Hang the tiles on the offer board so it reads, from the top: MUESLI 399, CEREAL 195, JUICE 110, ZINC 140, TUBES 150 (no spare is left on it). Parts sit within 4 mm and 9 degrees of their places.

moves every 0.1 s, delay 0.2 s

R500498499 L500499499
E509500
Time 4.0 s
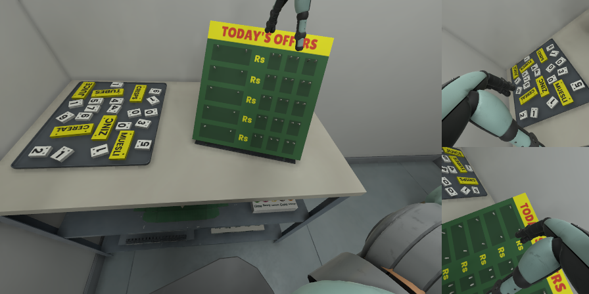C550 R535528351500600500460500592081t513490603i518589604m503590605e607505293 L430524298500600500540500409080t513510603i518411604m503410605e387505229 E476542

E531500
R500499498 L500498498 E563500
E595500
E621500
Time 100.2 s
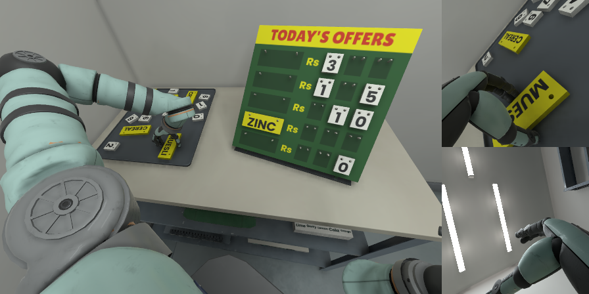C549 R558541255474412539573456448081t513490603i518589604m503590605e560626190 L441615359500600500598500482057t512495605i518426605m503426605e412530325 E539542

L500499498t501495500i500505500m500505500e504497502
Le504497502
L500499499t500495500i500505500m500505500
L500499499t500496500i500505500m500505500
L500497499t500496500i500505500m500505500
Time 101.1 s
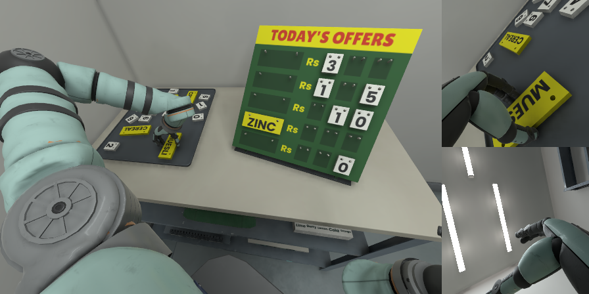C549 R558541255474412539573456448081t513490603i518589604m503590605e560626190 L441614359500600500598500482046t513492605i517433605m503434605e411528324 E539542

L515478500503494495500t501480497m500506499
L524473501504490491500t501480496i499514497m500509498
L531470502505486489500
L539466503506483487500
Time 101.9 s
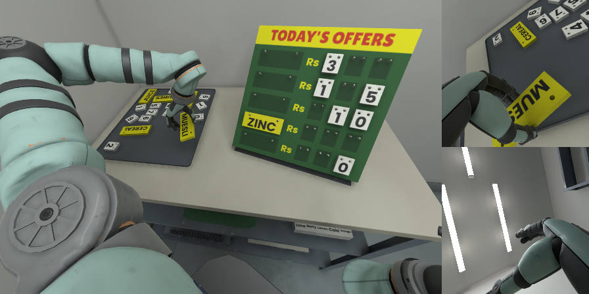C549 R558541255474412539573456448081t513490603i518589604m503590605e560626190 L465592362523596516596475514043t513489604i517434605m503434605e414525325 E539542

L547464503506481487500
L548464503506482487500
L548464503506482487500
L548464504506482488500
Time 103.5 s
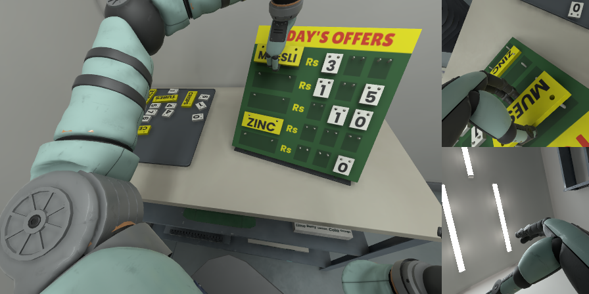C549 R558541255474412539574456448081t513490603i518589604m503590605e559626190 L536552378533565569528424558043t513489604i518434605m504433605e463517337 E539542

hold
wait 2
L500499500
L501501501
L502502502499500500500
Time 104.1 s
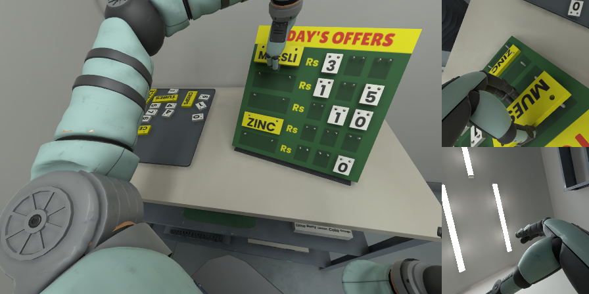C549 R558541255474412539574456448081t513490603i518589604m503590605e560626190 L536552378533564569528423558043t513489604i518434605m504433605e463517337 E539542

L502501502t502480497m500508498
L502502502
L501502502
L501502502
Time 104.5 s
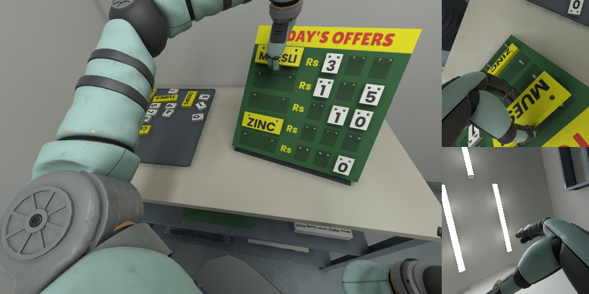C549 R558541255474412539574456448081t513490603i518589604m503590605e560626190 L537553380533565568528424559043t513489604i518434605m504434605e465518337 E539542

L501502503
L502502503
L502501502
L501501502
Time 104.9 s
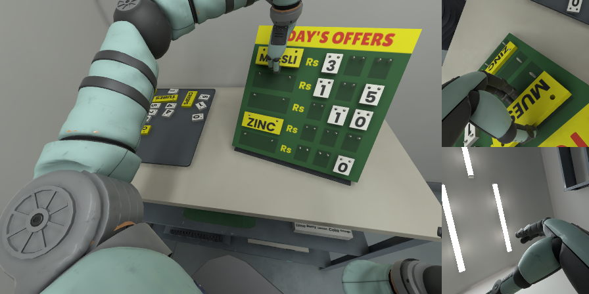C549 R558541255474412539573456448081t513490603i518589604m503590605e560626190 L537555382533565568528424559043t513489604i518434605m503434605e466519338 E539542

L501500501
hold
hold
L499498498t502482497i499512498m500507498
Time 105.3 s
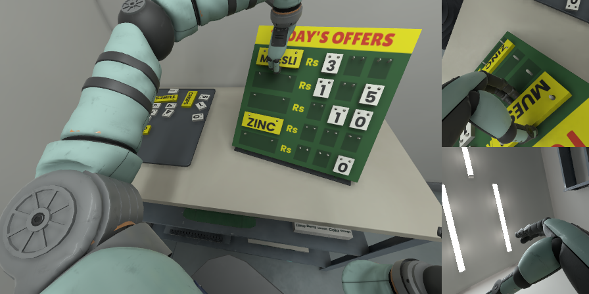C549 R558541255474412539574456448081t513490603i518589604m503590605e560626190 L538556383533565568528424559043t513489604i518434605m503434605e467520338 E539542

Lt501492499i500505499m500503499
Lt500501500i500499500m500499500
hold
Lt500502500i500498500m500498500
L500497498t500502500i500498500m500498500
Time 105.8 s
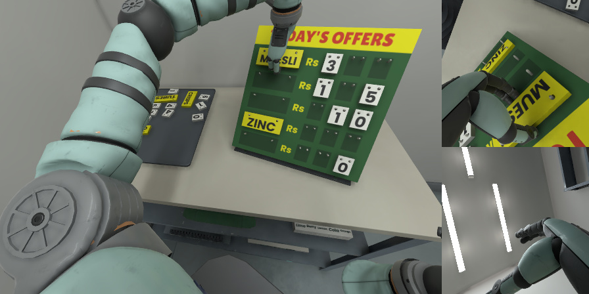C549 R558541255474412539574456448081t513490603i518589604m503590605e560626190 L538556383533565568528424559045t513491604i518433605m503433605e467520338 E539542

L498495496t500504500i500496500m500496500
L497493493t500503500
L495489488i500498500
L491486485500501500500
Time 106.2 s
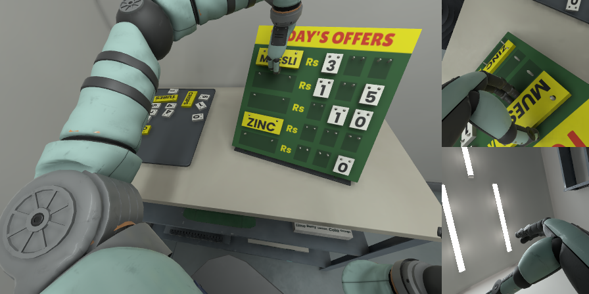C549 R558541255474412539574456448081t513490603i518589604m503590605e559626190 L537555382533565568528424559051t513493605i518430605m503430605e466519338 E539542

L487488486501505502500t500499500
L482492489501509504500
L477496492501514506500
L473499494501518507500
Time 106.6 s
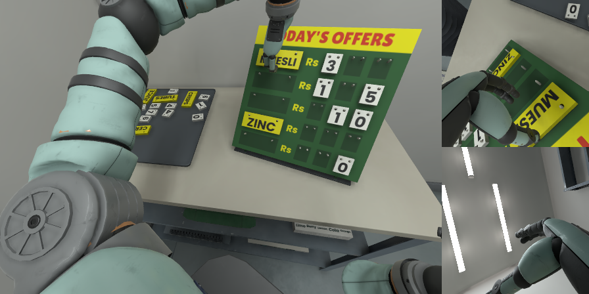C549 R558541255474412539573456448081t513490603i518589604m503590605e560626190 L533550376536565567532424556053t513494604i518429605m503428605e461516337 E539542

L469503496502522508500
L467507498503524509500
L467510500503525510500
L468512502503525510500
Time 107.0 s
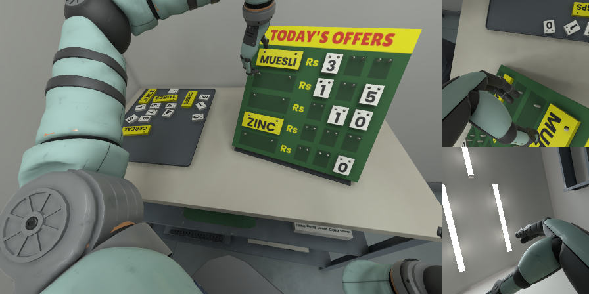C549 R558541255474412539573456448081t513490603i518589604m503590605e560626190 L521552374547567557555427540053t513494604i518429605m503428605e449515336 E539542

L469513504503525510500
L470514505504524510500
L471516506504524511500
L472518508503525511500
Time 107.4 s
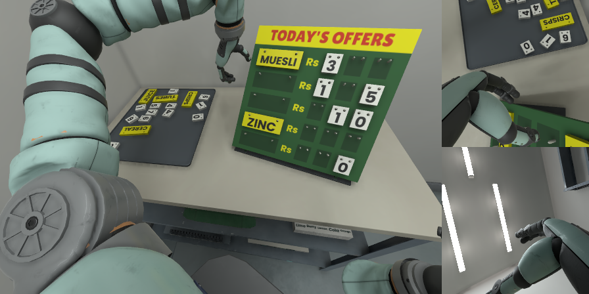C549 R558541255474412539573456448081t513490603i518589604m503590605e560626190 L505559376556573538578437507053t513494604i518429605m503428605e433517333 E539542

L474519510503525511500
L476521511504524511500
L478522511504524511500
L479523511504524512500
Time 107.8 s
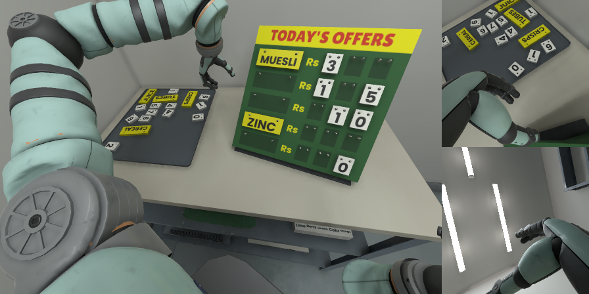C549 R558541255474412539573456448081t513490603i518589604m503590605e560626190 L495567379555580523583450477053t513494604i518429605m503428605e426519330 E539542

L480523512504524512500
L481523512504523512500
L482523512504523512500
L482524512504524512500
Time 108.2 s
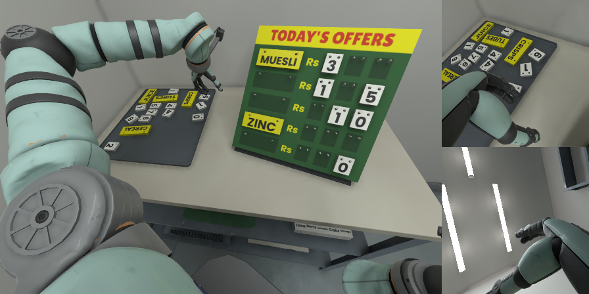C549 R558541255474412539573456448081t513490603i518589604m503590605e560626190 L485579385545589508576467444053t513494604i518429605m503428605e421522329 E539542

L482524512504524512500
L482524512504523512500
L482524511505523512500
L483524510505523512500
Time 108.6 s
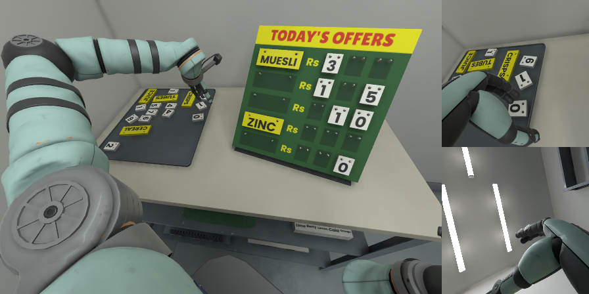C549 R558541255474412539573456448081t513490603i518589604m503590605e560626190 L476591390529596499555483418053t513494604i518429605m503428605e418525328 E539542

L485523509504521512500
L486521508503519510500e503503503
L489518506502516508500
L492514504502512507500
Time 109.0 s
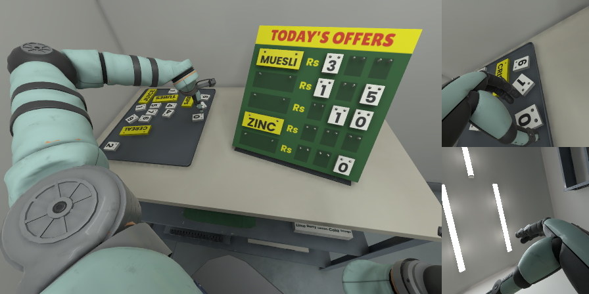C549 R558541255474412539573456448081t513490603i518589604m503590605e560626190 L468604396508600498522496403053t513494604i518429605m503428605e417528329 E539542

L494512502502508505500
L496508501502505503500
L498503500501503501500
L499500499500501500500
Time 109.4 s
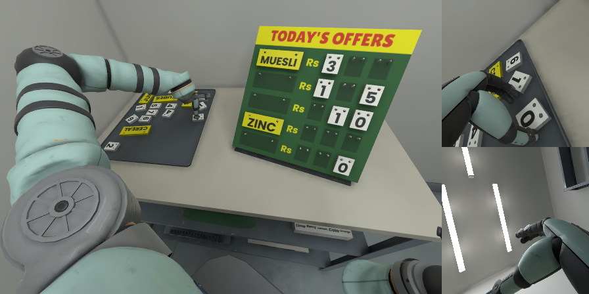C549 R558541255474412539573456448081t513490603i518589604m503590605e560626190 L465610398501600500509500400053t513494604i518429605m503428605e418530329 E539542

L500498498
hold
hold
hold
L500501499t500498500i500501500m500501500
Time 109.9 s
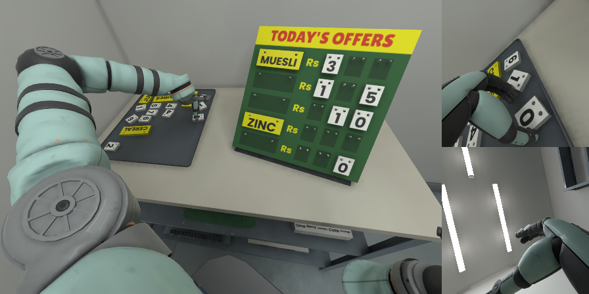C549 R558541255474412539573456448081t513490603i518589604m503590605e560626190 L464611398500600500507500400053t513494604i518429605m503428605e418530330 E539542

L500505499t500492500i500505500m500503500
L501506498t500498500i500502500m500501500
L501506498t500491500i500506500m500504500
L500505499t499501500i500499500m500501500
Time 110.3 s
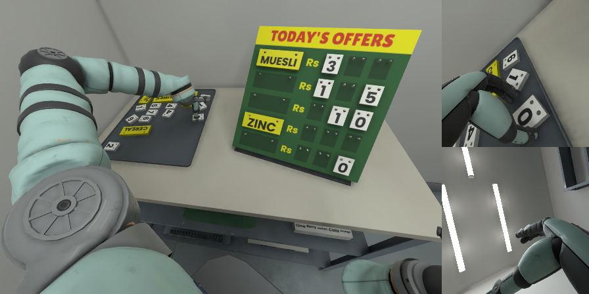C549 R558541255474412539573456448081t513490603i518589604m503590605e560626190 L464612398500600500508500400047t513490605i518431605m503430605e418531330 E539542

L500503499i500499500
L500501499
Lt500502500
L500499498
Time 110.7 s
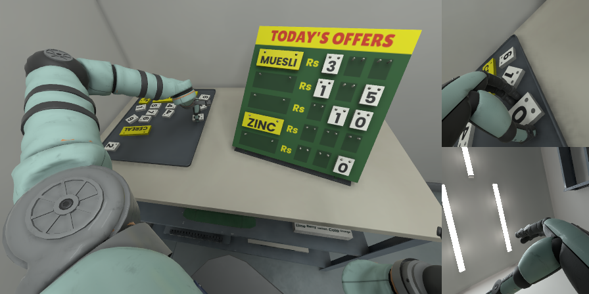C549 R558541255474412539573456448081t513490603i518589604m503590605e560626190 L464615398500600500508500400045t513489605i518431605m503431605e419532331 E539542

hold
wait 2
L500498499t500495500i500505500m500505500
L500499499
Li500505500m500505500
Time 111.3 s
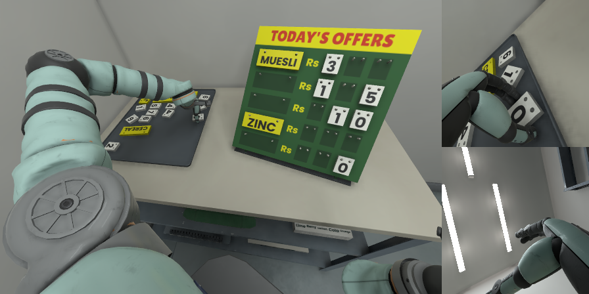C549 R558541255474412539573456448081t513490603i518589604m503590605e560626190 L464616398500600500508500400046t513490605i518431605m503431605e419532331 E539542

Lt500496500i500505500m500505500
L500496499t500496500i500505500m500505500
L500493499t500501500i500505500m500505500
L500489498t500496499i500502499m500501499
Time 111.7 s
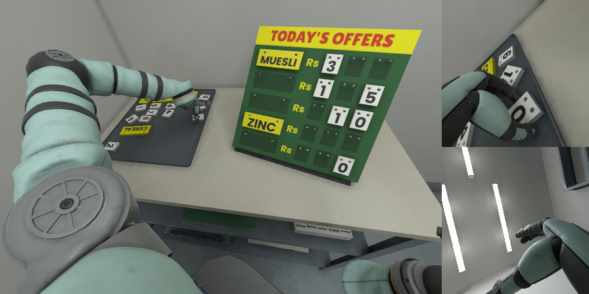C549 R558541255474412539573456448081t513490603i518589604m503590605e560626190 L464616398500600500508500400037t513486605i518436605m503436605e419532331 E539542

L501486497500499500500t501488498i500505499m500502499
L505481492499497498500t502479496i499509498m500503499
L510478484498495497500t502479496i499511498m500505499
L515474476497491495500t501480495i499513497m500507498
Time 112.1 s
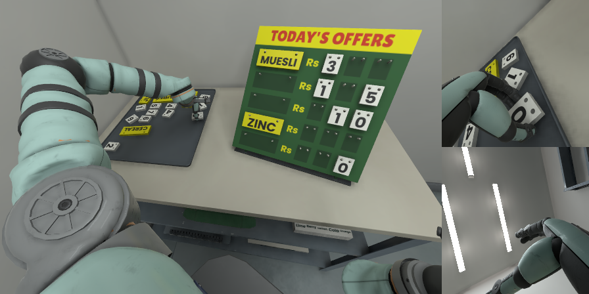C549 R558541255474412539573456448081t513490603i518589604m503590605e560626190 L465612397500600500508500400035t513486604i518439605m503438605e418531330 E539542

L520471469496489492500i500514497m500508498
L524468461494487490500
L527466455494485489500
L529466453494484489500
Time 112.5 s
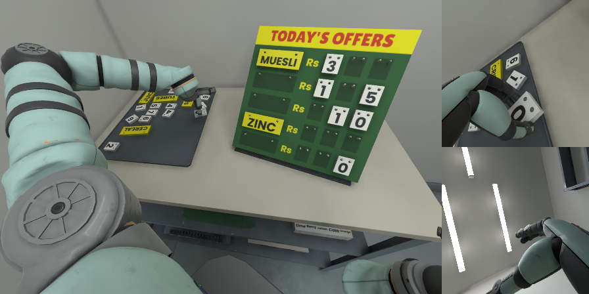C549 R558541255474412539573456448081t513490603i518589604m503590605e560626190 L471602388509600496520495402033t513483604i517438605m503438605e415527327 E539542

L532468452494483488500
L535471453495484489500
L539474455496485490500e521489510
L546480458497485491500e535486516
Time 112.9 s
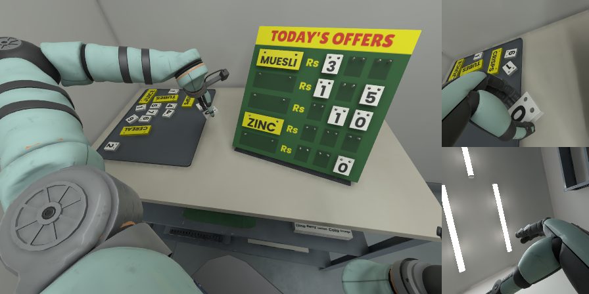C549 R558541255474412539573456448081t513490603i518589604m503590605e560626190 L485588368528596493541482411033t513484604i518439605m503438605e414524325 E539542

L552486462499485493500
L555491465501486495500
L556494467503487496500
L557496468505486496500
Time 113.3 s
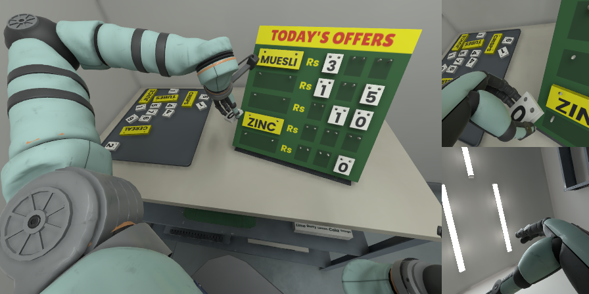C549 R558541255474412539574456448081t513490603i518589604m503590605e560626190 L508578349542591500559472424033t513484604i518439605m503438605e435518334 E539542

L558498469508486497500
L559501469510487498500
L559502470513488499500
L559505471516487499500
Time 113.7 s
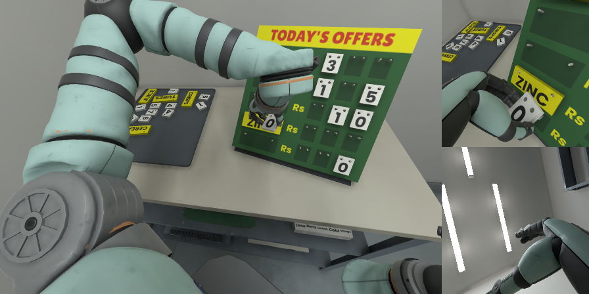C549 R558541255474411539574456448081t513490603i518589604m503590605e560626190 L530578337544588515572475435033t513484604i518439605m503438605e461515336 E539542

L559508473518487499500
L555511477519489499500
L548513483519491498500e562516446
L539513491516494498500e545519453
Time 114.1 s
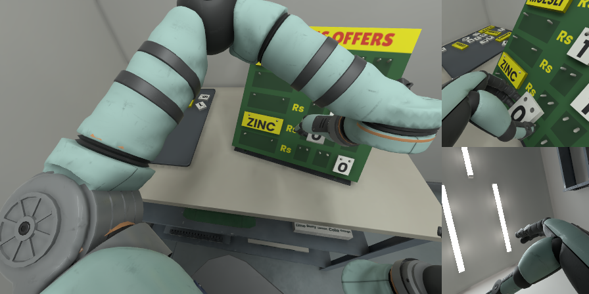C549 R558541255475411539574456448081t513490603i518589604m503590605e559626190 L559581325537580548585491449033t513484604i518439605m503438605e507517317 E539542

L529513498512496498500
L519511502508498498500
L511507504504499499500
L504503503
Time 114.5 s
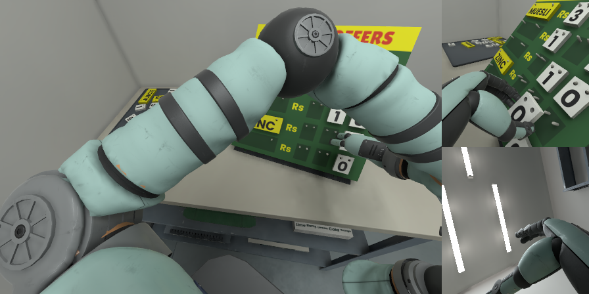C549 R557540255475411539574456448081t513490603i518589604m503590605e559626191 L574586322533567566590499456033t513484604i518439605m503438605e521523302 E539542

L500500501501501500500
hold
hold
hold
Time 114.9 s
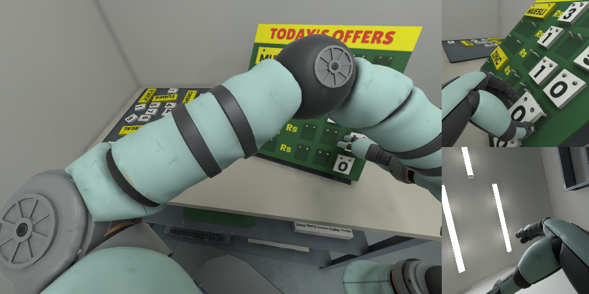C549 R557540254474411539574456448081t513490603i518589604m503590605e559626190 L578588323533564569590501457033t513484604i518439605m503438605e524527299 E539542

hold
L497499500
L496499501
hold
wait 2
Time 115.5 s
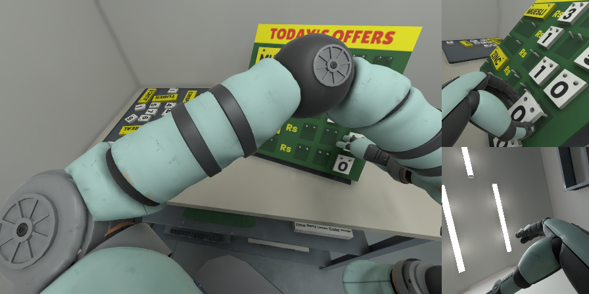C549 R557540254474411539574456448081t513490603i518589604m503590605e559626190 L577588324533564569590501457033t513484604i518439605m503438605e523527299 E539542

hold
L500499501
L501500503499500500500
L501502504
L501502504
L501502503
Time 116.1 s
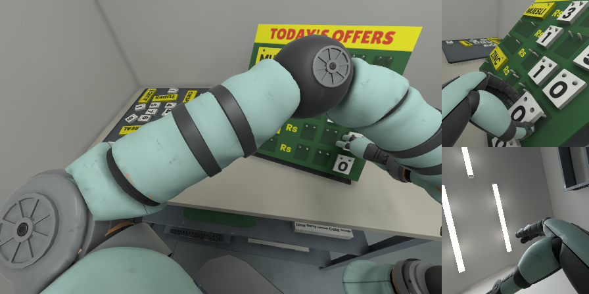C549 R557540254474411539574456448081t513490603i518589604m503590605e559626190 L578588325533565569590500457033t513484604i518439605m503438605e523527300 E539542

L500502503
L500502503
L500502504
L500502504
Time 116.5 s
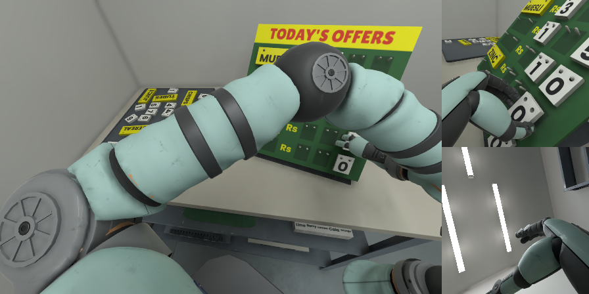C549 R557540254474411539574456448081t513490603i518589604m503590605e559626190 L579590326533565569590500457033t513484604i518439605m503438605e524529300 E539542

L501501504
L500501502
hold
hold
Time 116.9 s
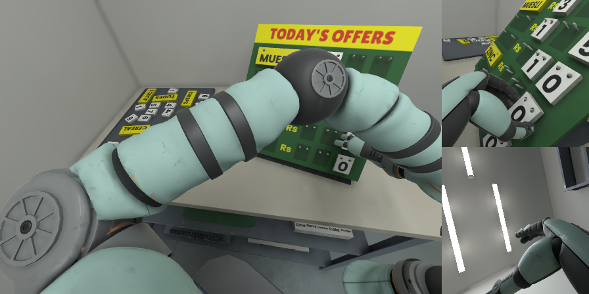C549 R557540254474411539574456448081t513490603i518589604m503590605e559626190 L579592328533565569590500457033t513484604i518439605m503438605e524531300 E539542

L499498500t501482496i499512497
Lt500491499i500506499m500504499
L498498499t500501500i501500500m500499500
Li500499500
Lt500501500i500498500m500498500
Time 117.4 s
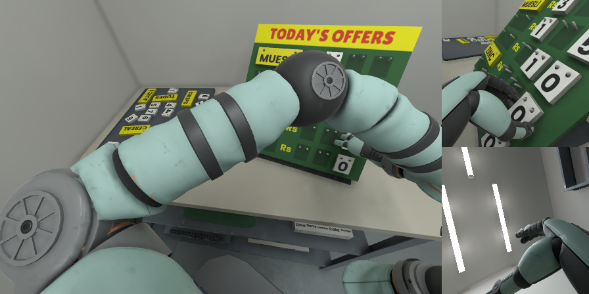C549 R557540254474411539574456448081t513490603i518589604m503590605e559626190 L580592328533565569590500457033t513484605i518438605m503438605e524531300 E539542

Lt500501500i500498500m500498500
L499497499t500503500i500497500m500496500
L497496497i500497500m500497500
L495493494
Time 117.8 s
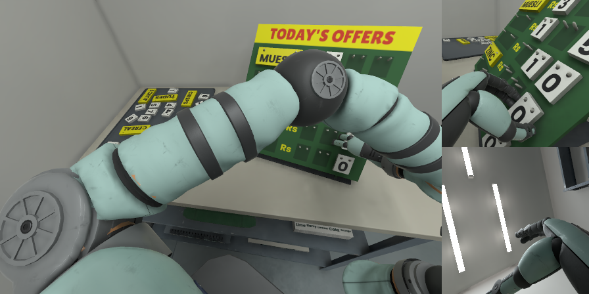C549 R557540254474411539574456448081t513490603i518589604m503590605e559626190 L579592328533565569590500457037t512486605i518436605m503436605e524531300 E539542

L494488490t500501500
L491485487
L483487491497499500500
L475489497492499499500t500499500
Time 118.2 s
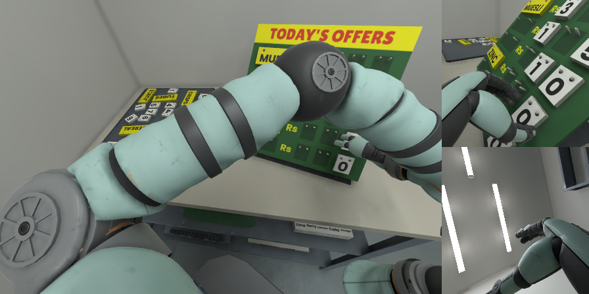C549 R557540254474411539574456448081t513490603i518589604m503590605e559626190 L578588325533565569590500456043t512489605i518433605m503433605e523526300 E539542

L465489504489499499500
L456490509486499499500e462483542
L448492514484500498500e449488550
L442493518483500498500e439492550
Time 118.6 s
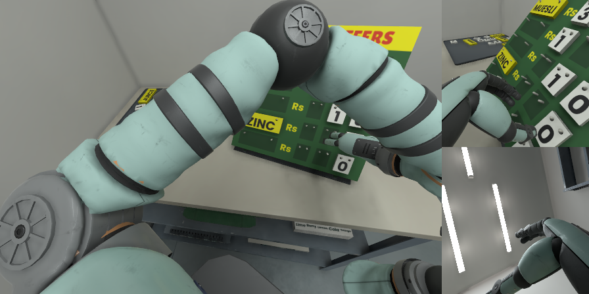C549 R557540255474411539574456448081t513490603i518589604m503590605e559626190 L568584323533571562590495457042t512488605i518433605m503433605e515519308 E539542

L440496521483500498500e432499546
L441498523484501498500
L441500525485502499500
L442502525487502499500
